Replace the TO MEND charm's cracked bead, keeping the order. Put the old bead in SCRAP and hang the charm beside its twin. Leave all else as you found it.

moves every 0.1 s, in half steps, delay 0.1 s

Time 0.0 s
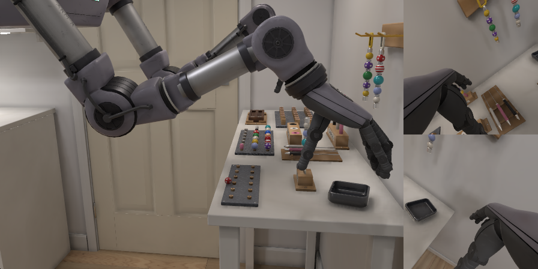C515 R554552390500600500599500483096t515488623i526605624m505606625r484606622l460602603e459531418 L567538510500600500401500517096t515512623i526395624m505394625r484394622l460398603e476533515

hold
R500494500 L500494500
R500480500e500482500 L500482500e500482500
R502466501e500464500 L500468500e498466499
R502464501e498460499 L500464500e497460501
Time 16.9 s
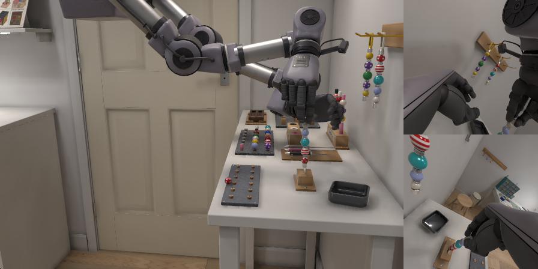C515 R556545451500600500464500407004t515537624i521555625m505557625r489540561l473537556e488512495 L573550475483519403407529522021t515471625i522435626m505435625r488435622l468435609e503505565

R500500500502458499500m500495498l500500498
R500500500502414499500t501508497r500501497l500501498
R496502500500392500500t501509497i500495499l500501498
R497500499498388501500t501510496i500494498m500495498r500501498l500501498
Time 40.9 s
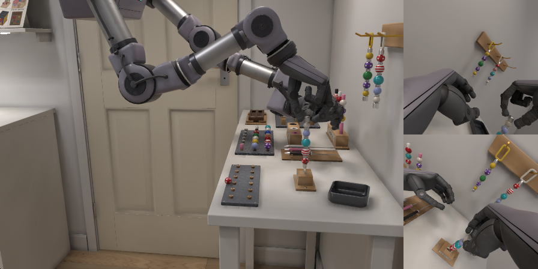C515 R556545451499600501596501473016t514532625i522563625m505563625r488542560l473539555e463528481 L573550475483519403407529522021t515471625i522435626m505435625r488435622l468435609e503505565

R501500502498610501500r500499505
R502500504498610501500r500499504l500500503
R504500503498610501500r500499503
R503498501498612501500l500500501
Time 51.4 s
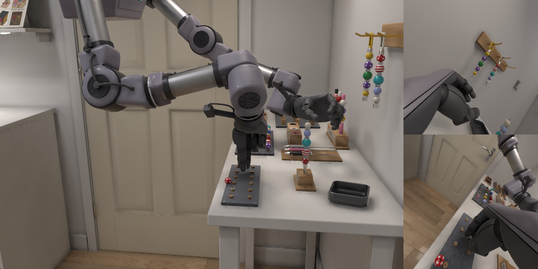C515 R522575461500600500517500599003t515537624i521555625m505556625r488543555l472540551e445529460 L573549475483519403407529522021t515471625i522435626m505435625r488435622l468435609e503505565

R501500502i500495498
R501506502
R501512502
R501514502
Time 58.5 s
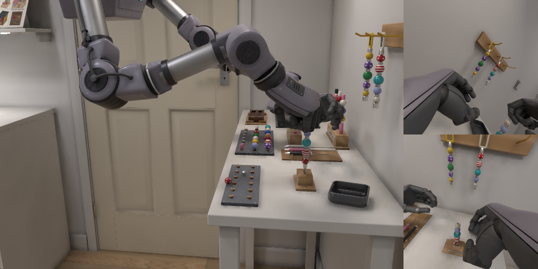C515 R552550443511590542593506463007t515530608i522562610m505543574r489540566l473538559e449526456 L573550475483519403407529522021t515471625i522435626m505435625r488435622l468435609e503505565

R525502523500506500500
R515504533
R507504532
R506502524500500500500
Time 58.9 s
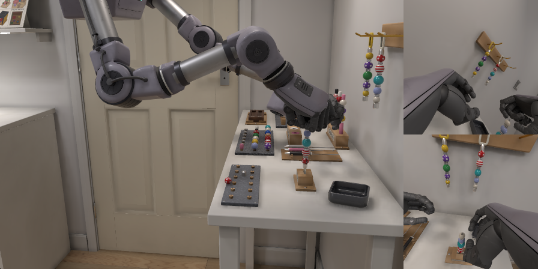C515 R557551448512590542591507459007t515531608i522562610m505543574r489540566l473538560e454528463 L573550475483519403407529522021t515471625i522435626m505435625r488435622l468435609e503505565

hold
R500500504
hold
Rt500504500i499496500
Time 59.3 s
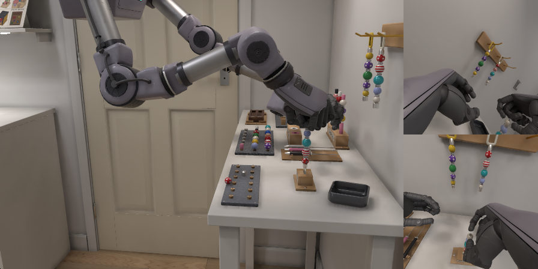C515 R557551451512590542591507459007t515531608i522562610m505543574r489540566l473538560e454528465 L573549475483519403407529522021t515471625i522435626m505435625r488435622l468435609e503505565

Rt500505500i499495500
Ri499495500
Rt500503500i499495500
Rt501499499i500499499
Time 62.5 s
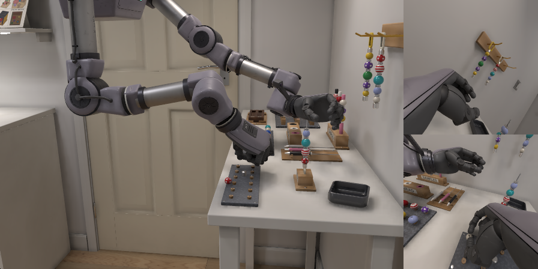C515 R530578475503590544598507479001t515534608i522557610m505543569r488541561l473539555e427535482 L573550475483519403407529522021t515471625i522435626m505435625r488435622l468435609e503505565

R501504497
R501508497
R501510497
R500510500
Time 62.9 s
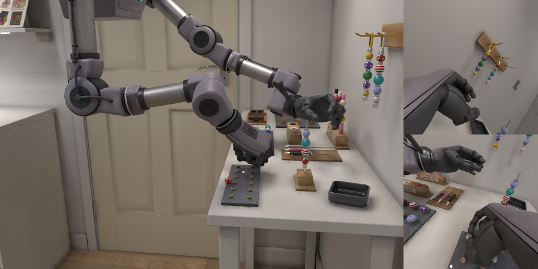C515 R530580474503590544598507479001t515534608i522557610m505543569r488541561l473539555e427535481 L573550475483519403407529522021t515471625i522435626m505435625r488435622l468435609e503505565

R500508500
R500506500t500502499i500498499
Rt500501500i500499500
Rt500499500i500501500
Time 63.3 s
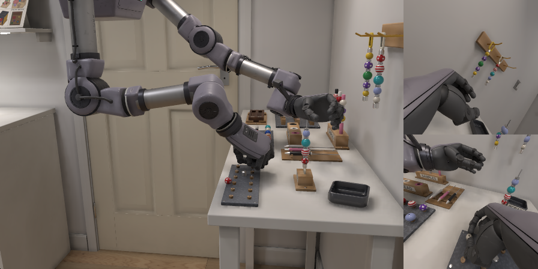C515 R530581474503590544598507479001t515534608i522557610m505543569r488541561l473539555e427535482 L573549475483519403407529522021t515471625i522435626m505435625r488435622l468435609e503505565

hold
Rt500499500i500502500
Rt500497500i500504500m500500501r500500501l500500501
Ri500505500m500500503r500499503l500499502
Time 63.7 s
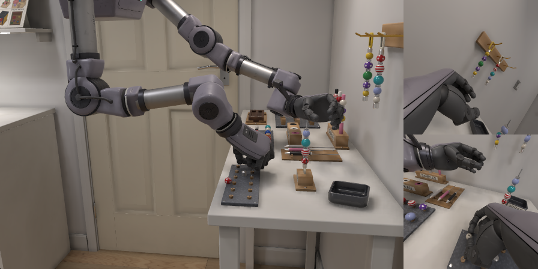C515 R530581474503590544598507479003t515533608i522559610m505543569r488541561l473539556e427535482 L573550475483519403407529522021t515471625i522435626m505435625r488435622l468435609e503505565

Ri500503500m500500504r500499504l500499503
Rm500500504l500499503
Rr500500502
hold
Rm500500501r500500501
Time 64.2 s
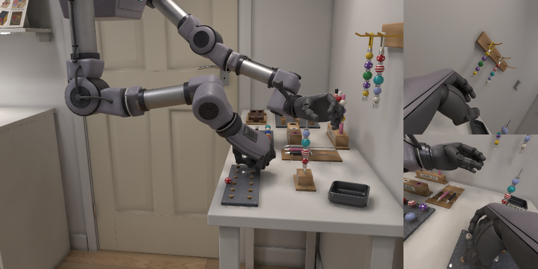C515 R530581474503590544598507479007t515531608i522562610m505543574r489540566l473537559e427535482 L573549475483519403407529522021t515471625i522435626m505435625r488435622l468435609e503505565

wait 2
R500482500
R501462497500502500500
R508450480500506500500
R517444462501508502500t501502500i500498500
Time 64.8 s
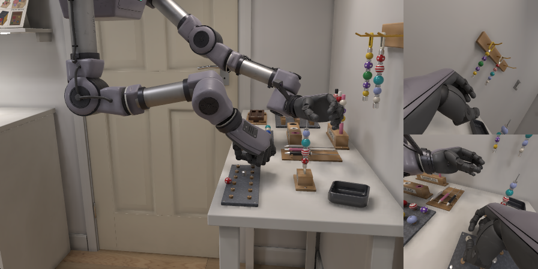C515 R531576473503590544597507478007t515531608i522562610m505543574r489540566l473537559e428535480 L573550475483519403407529522021t515471625i522435626m505435625r488435622l468435609e503505565

R524444442501510502500i500498499m500500499
R531442428500512500500t501503499i500497499m500500497r500500498l500501498
R532444423500512500500t500499500i500499500m500500501r500500501l500500501
R533446425500512500500t500501499i500498499m500500499r500500499l500500499
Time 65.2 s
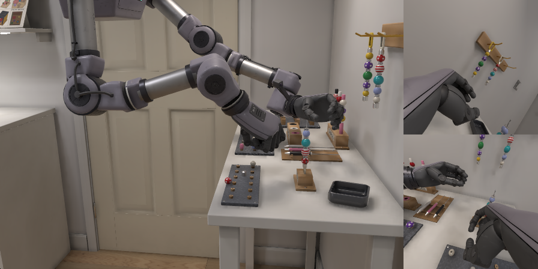C515 R536564460506590544595508470003t516533608i522559609m505543572r489540565l473538558e432532465 L573550475483519403407529522021t515471625i522435626m505435625r488435622l468435609e503505565

R532448427500512500500t499500501i500501501m500500502r500500501l500500501
R535452433499512498500t500500501
R548468449499510498500
R559484470500508500500
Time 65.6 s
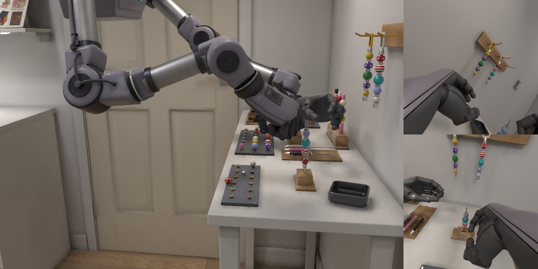C515 R543553445510590543592507462004t515533609i522560610m505543574r489540566l473538559e440527454 L573550475483519403407529522021t515471625i522435626m505435625r488435622l468435609e503505565

R559496497500506500500
R553502511
R533506526
R516504532
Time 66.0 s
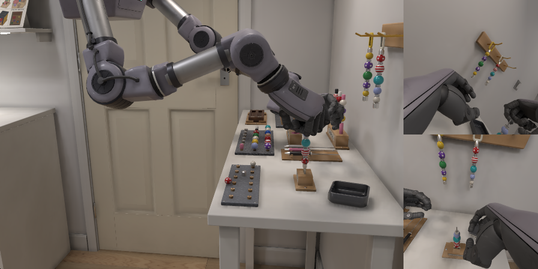C515 R555552445512590543591508459004t516532609i522560610m505543575r489540566l473538559e452527460 L573549475483519403407529522021t515471625i522435626m505435625r488435622l468435609e503505565

R506504529
R502502521
R502500513
hold
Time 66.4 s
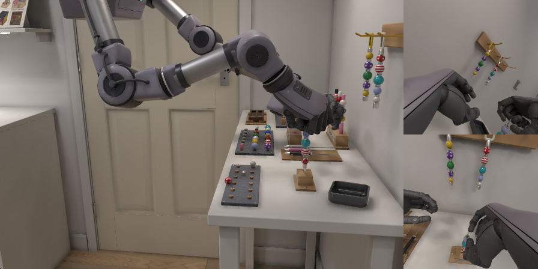C515 R557553450512590542591507459004t516532609i522560610m505543575r489540566l473538559e453528465 L573549475483519403407529522021t515471625i522435626m505435625r488435622l468435609e503505565

hold
Rt500502500i500498500
Rt500505500i500495500
Rt500505500i500495500
Rt500504500i500495500
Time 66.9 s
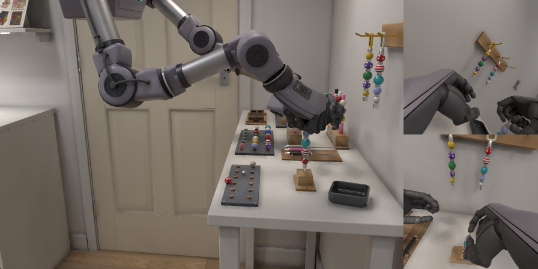C515 R557553450512590542591507459000t516535609i522557610m505543575r489540566l473538559e453528465 L573549475483519403407529522021t515471625i522435626m505435625r488435622l468435609e503505565

Rt500503500i500495500
Rt500500498i500498498m500500499
Rt500501498i500498497m500500497r500500498l500500498
Rr500500497
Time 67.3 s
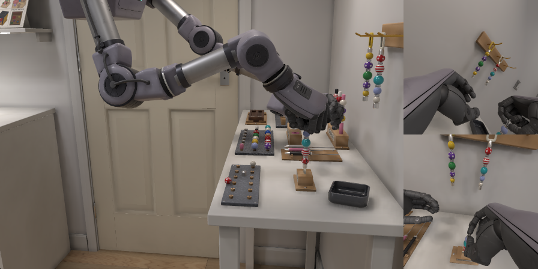C515 R557553450512590542591507459000t515536609i522555610m505543574r489540566l473538559e453528465 L573549475483519403407529522021t515471625i522435626m505435625r488435622l468435609e503505565

Rt501504499i500496499m500500497r500500497l500500497
Rm500500497r500500497
hold
R500498500
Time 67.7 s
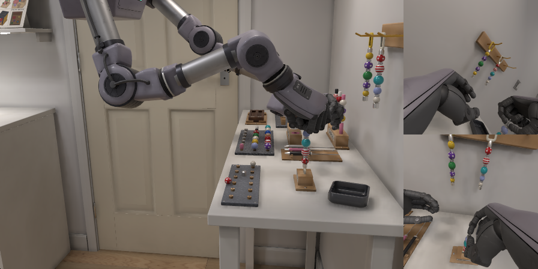C515 R557553450512590542591507459000t516536609i522555610m505543570r489540562l473538556e453528465 L573550475483519403407529522021t515471625i522435626m505435625r488435622l468435609e503505565

R500486500
R500470500m500500499r500501499l500501499
R498452501
R491442500
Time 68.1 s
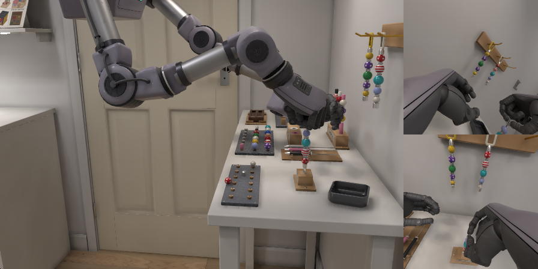C515 R557549450512590542591507459000t516536609i522554611m505543569r489541561l473538555e454528464 L573549475483519403407529522021t515471625i522435626m505435625r488435622l468435609e503505565

R462450504
R430476509
R421524513501494502500
R429564511501488502500
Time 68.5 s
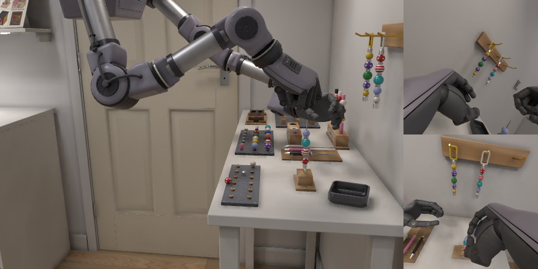C515 R547541452512590542591507459000t516536609i522554611m505543568r488541560l473539555e443529459 L573549475483519403407529522021t515471625i522435626m505435625r488435622l468435609e503505565

R441586508502484499500
R449592506502482499500
R454594506500482500500
R456590507500482500500
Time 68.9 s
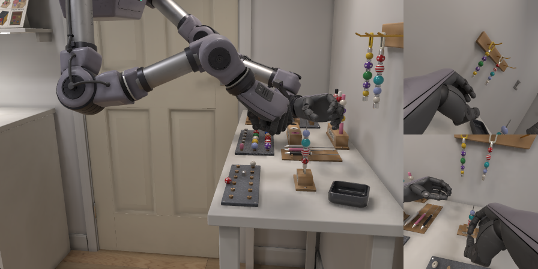C515 R534559454507590544595507471000t516536609i521554611m505543568r488541560l473539555e428529458 L573550475483519403407529522021t515471625i522435626m505435625r488435622l468435609e503505565

R465576507500488500500
R472568503500492500500
R487552502500496500500
R496540500
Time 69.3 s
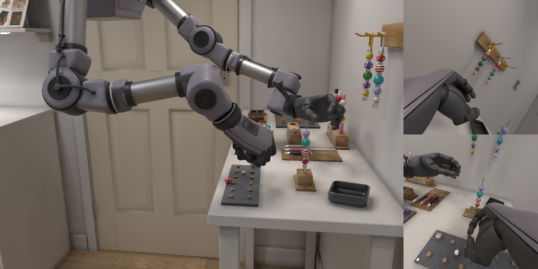C515 R527575455503590544597507479000t516536609i522554611m505543568r488541560l473539555e423530460 L573550475483519403407529522021t515471625i522435626m505435625r488435622l468435609e503505565

R500520500
hold
hold
hold
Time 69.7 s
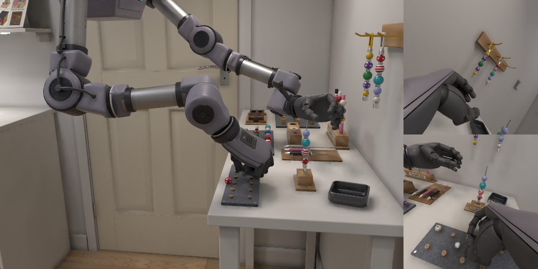C515 R527579455503590544597507479000t516536609i521554611m505543568r488541560l473539555e423530461 L573550475483519403407529522021t515471625i522435626m505435625r488435622l468435609e503505565

R501504502
R501508502
R501510502
R500510500
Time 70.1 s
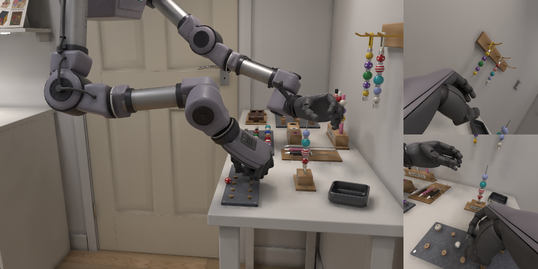C515 R527580455503590544597507479000t516536609i521554611m505543568r488541560l473539555e424531462 L573550475483519403407529522021t515471625i522435626m505435625r488435622l468435609e503505565

R500508500
R500506500t500502499i500497498
Rt500501500i500499500
Rt500499500i500501500
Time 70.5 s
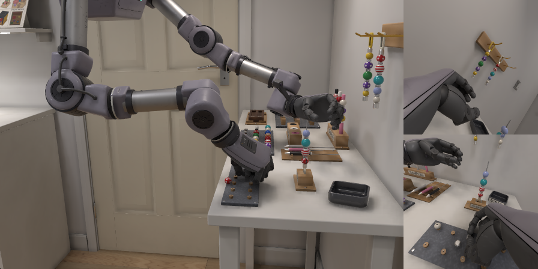C515 R527582455503590544597507479000t515536609i521554611m505543568r488541560l473539555e424531462 L573550475483519403407529522021t515471625i522435626m505435625r488435622l468435609e503505565

hold
Rt500498500i500502500
Rt500496500i500505500m500500502r500499502l500499502
Ri500505499m500500504r500499504l500499503
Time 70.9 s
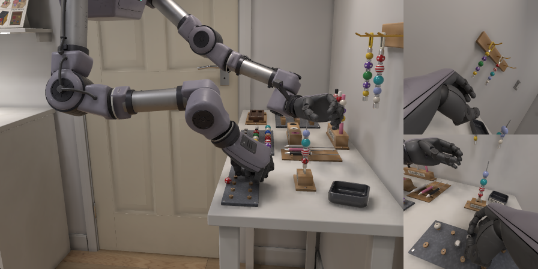C515 R527582455503590544597507479001t515534609i522557611m505543569r489541561l473538556e424531462 L573550475483519403407529522021t515471625i522435626m505435625r488435622l468435609e503505565

Rt500499499m500500505r500499504l500499503
Rr500500503l500500502
Rr500500502
Rl500500501
hold
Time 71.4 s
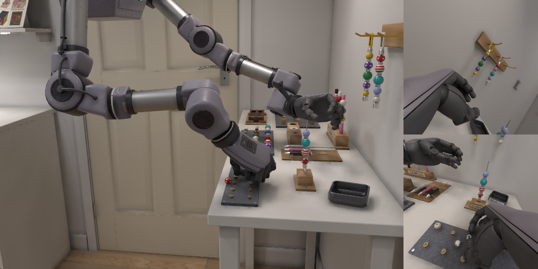C515 R527582455503590544597507479004t516533608i522560610m505543574r489540566l473538559e424531462 L573550475483519403407529522021t515471625i522435626m505435625r488435622l468435609e503505565

Rm500500501
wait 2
R500482500t500497500i500503500
R502462499500502500500
R512446492500506500500
R525438483500510500500
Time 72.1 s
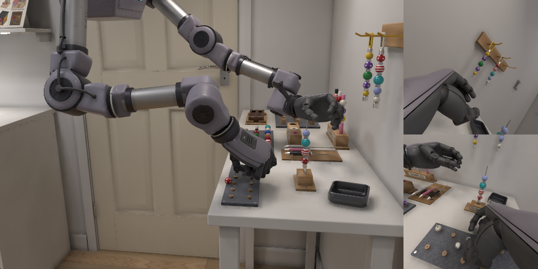C515 R527577455503590544597507478008t516530608i522563610m505543574r489540566l473538559e424530460 L573550475483519403407529522021t515471625i522435626m505435625r488435622l468435609e503505565

R541430470500512500500
R553430464500514500500
R557434462500514500500
R559442465500514500500
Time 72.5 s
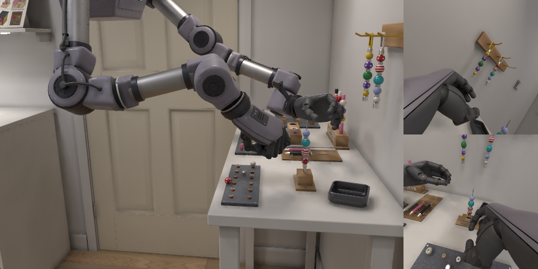C515 R537562448508590543595507468008t515530608i522563610m505543574r489540566l473538559e433528455 L573550475483519403407529522021t515471625i522435626m505435625r488435622l468435609e503505565

R562462473500512500500
R566482484500510500500
R560496498500508500500
R549502513
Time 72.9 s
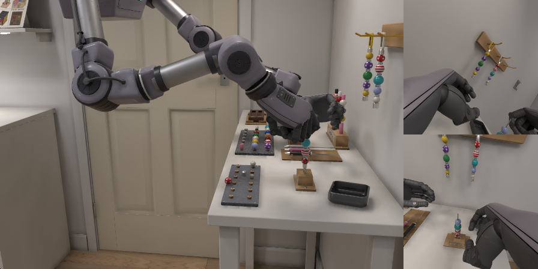C515 R552555443511590543591508460009t515530608i522563610m505543574r489540566l473538559e447527457 L573549475483519403407529522021t515471625i522435626m505435625r488435622l468435609e503506565

R531504525
R516504532
R507504530
R503502523
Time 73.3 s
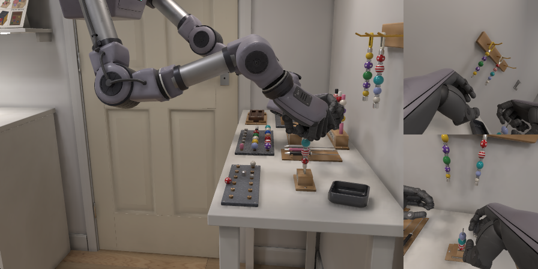C515 R556556449511590543591508460009t515530608i522563610m505543574r489540566l473538559e453528464 L573550475483519403407529522021t515471625i522435626m505435625r488435622l468435609e503505565

R501500511
hold
hold
Rt500503500i500498500
Rt500507500i500495500
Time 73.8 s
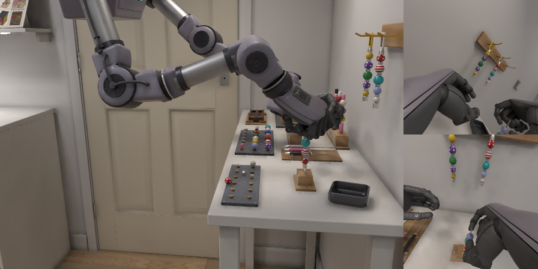C515 R557556451512590543591507460008t515530608i522563610m505543574r489540566l473538559e453528465 L573549475483519403407529522021t515471625i522435626m505435625r488435622l468435609e503505565

Rt500506500
Rt500503500i500495500
Rt500498500i500499499
Rt501499499i500498498m500500497r500500498l500500498
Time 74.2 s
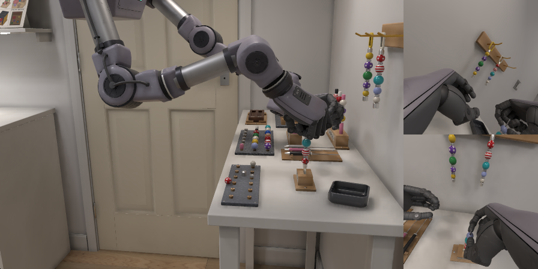C515 R557556451512590543591507460002t515534609i522559610m505543574r489540566l473538559e453528465 L573549475483519403407529522021t515471625i522435626m505435625r488435622l468435609e503505565

Rr500500497
Rt501503499i500498499m500500497r500500497l500500497
Rt500503499i500498500m500500497r500500497
Rr500501498l500501498
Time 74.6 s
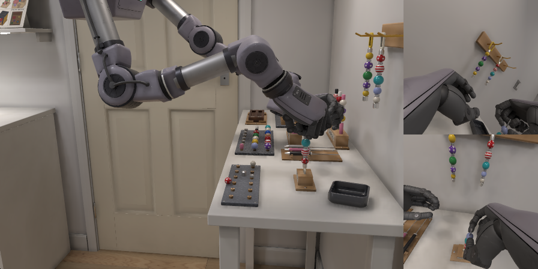C515 R557556451511590543591507460003t516533608i522559609m505543571r489540563l473538557e453528465 L573550475483519403407529522021t515471625i522435626m505435625r488435622l468435609e503505565

Rm500500498
Rr500501499
hold
R500488500
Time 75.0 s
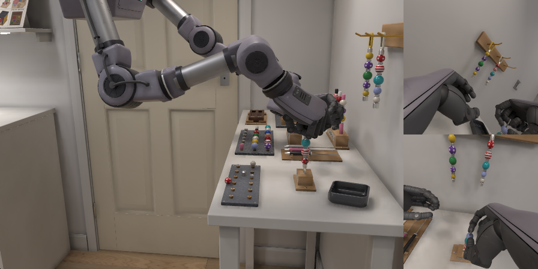C515 R557556451512590543591507460002t515534608i522559610m505543569r488541561l473539555e453528465 L573549475483519403407529522021t515471625i522435626m505435625r488435622l468435609e503505565

R500474500
R500458500
R498446501
R486440507
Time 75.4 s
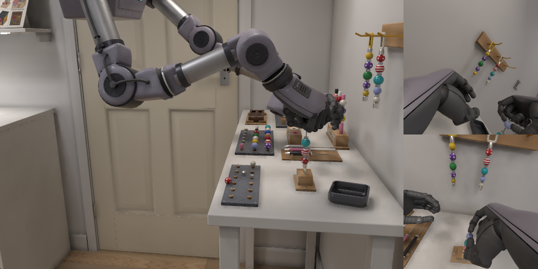C515 R557549451512590543591507460002t515534608i522559610m505543569r488541561l473539555e454528464 L573550475483519403407529522021t515471625i522435626m505435625r488435622l468435609e503505565

R470446516
R444476527500500500500
R428514535
R432552535
